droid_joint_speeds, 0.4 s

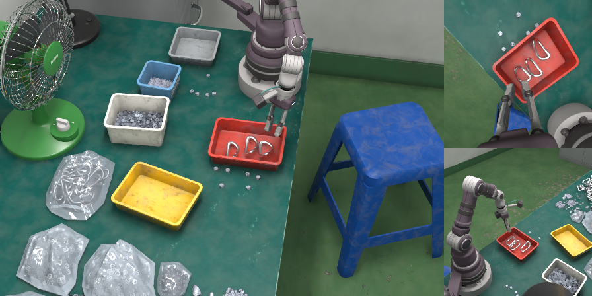R joints -54 29 13 111 21 37 30, 156 213 97, 18 -3 -98, 36 -93 10, 14. Camera 946 1132 1363, -38 -55 -74, -82 57 0

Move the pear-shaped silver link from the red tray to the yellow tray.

[-0.01, 0.12, 0.00, -0.02, 0.01, -0.10, 0.00, 0.85]
